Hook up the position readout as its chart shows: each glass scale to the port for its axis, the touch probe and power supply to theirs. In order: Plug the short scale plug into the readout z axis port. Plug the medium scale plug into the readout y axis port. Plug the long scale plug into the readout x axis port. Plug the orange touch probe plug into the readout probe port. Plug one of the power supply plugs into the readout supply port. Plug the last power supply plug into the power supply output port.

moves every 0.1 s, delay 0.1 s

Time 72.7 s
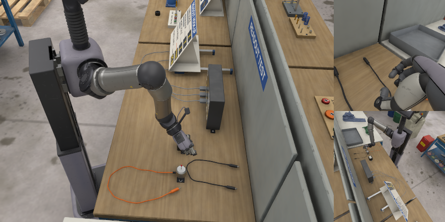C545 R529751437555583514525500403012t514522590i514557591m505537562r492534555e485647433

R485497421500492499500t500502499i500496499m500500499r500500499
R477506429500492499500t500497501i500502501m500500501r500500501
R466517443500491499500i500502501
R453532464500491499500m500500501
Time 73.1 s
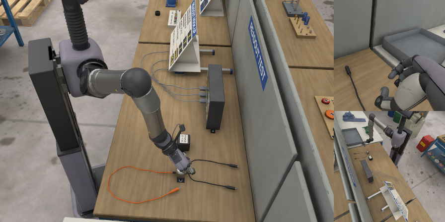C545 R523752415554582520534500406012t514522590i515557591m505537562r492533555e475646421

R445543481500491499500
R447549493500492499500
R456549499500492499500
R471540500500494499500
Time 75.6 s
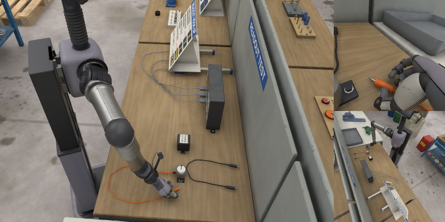C545 R508783412552581527546500411014t514521590i514558592m505537562r492534556e462680401

hold
hold
Rt500504500i500496500
Rt500505500i500495500
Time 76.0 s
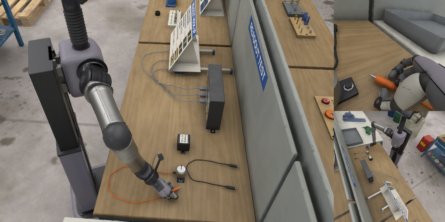C545 R509785412552581527546499411014t514521590i514558592m505537562r492533556e461681401

Ri500495500
Ri500495500
Ri500495500
Rt500501500i501495500
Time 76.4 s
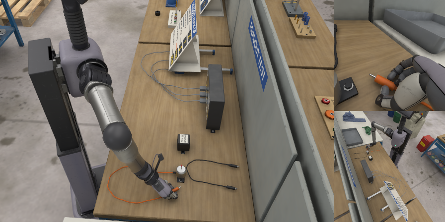C545 R508785412552581527546499411006t514526590i515552592m505537561r492533556e461681401

Rt500502500i501495500
Rt500498500i500499499
Rt500502499i500497498r500500499
Rt501505498i501494497m500500498r500500498
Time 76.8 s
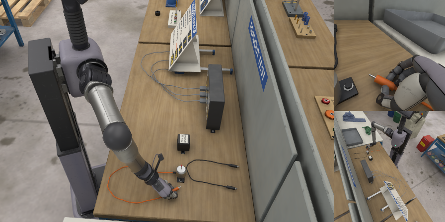C545 R509785412552581527546499411005t514526590i515549592m505537561r492533556e461681401

Rt501507498i501493497m500500497r500500497
Rt501506498
Rt501507497i501494497m500500497r500500498
Ri501494497r500500498
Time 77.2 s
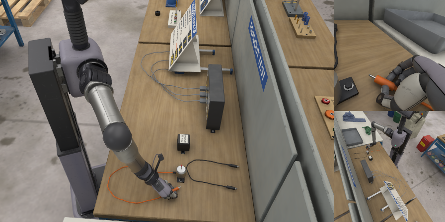C545 R509785412552581527546500411003t515527590i515547591m505537559r492534553e461681401

Rm500500497r500500498
Rr500500498
hold
R500499501m500500498r500500498
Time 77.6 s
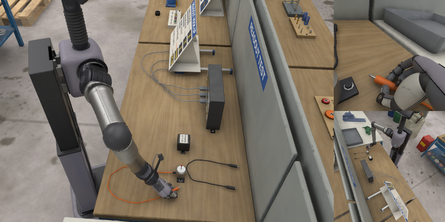C545 R509785412552581527546500411003t515527590i515547591m505537556r492534550e461681401

R500495501
R500490501
R499479502500501501500m500501498r500501498
R499469503500502502500
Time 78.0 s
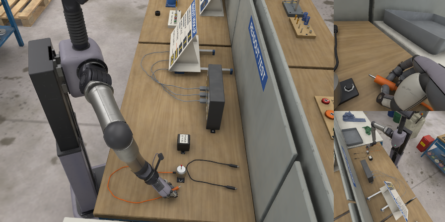C545 R508783412552581527546500411003t515527590i515547591m505537554r492534549e463678402

R498457506499507503500e523452519
R498449510498511505500e521445524
R497449519497516506500r499501499
R497455527497518506500
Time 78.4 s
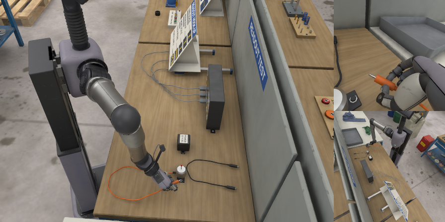C545 R508769414551583521538500407003t515527590i515547591m505538552r492535547e470663408

R499469540498519505500
R501482548499517504500
R502492547499514503500
R502497541500511503500
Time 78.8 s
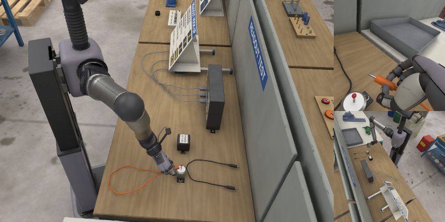C545 R508761427550586510520500402003t515527590i515547591m505538552r491536547e472661410

R503499534500509502500e490546483
R503499531500508501500e490547484
R503498529499508501500e506536499
R504498532499509500500e533513523
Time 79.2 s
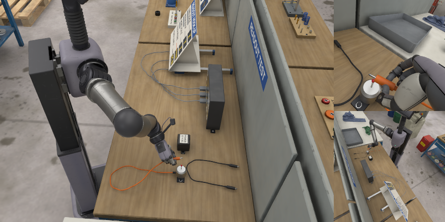C545 R509761437549587505510500401003t515527590i515547591m505538552r491536547e470674406

R505499538500510500500
R507500549501509500500
R507501559501509501500
R507500566500507500500
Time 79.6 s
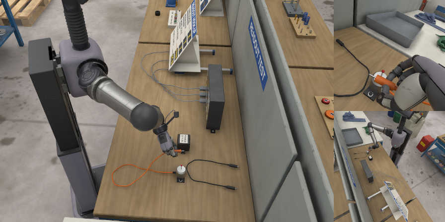C545 R511761449550587499500499400003t515527590i515547591m505538552r491536547e486674420

R506500572500506500500
R507500574
R508501575501503499500
R509503574501502499500
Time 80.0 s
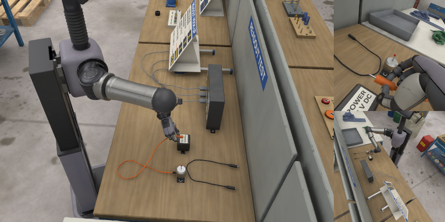C545 R514761471550587496494499400003t515527590i515547591m505538552r491536547e499676442

R512505573501503499500
R514508573500502499500
R517510572500502499500e504522562
R518511572500502499500
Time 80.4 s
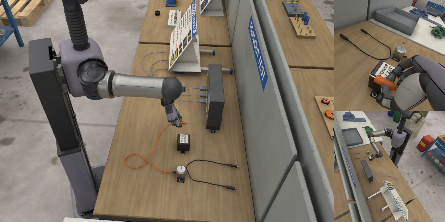C545 R519763493551586495491499400003t515527590i515547591m505538552r491536547e503682463

R518511571501502499500
R519511568501502498500
R521512564501502498500
R526513552500502498500
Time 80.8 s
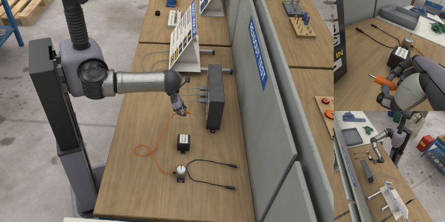C545 R526767514552585493489499401003t515527590i515547591m505538552r491536547e501689481

R531515537500502498500
R533515521
R533513508
R527509501
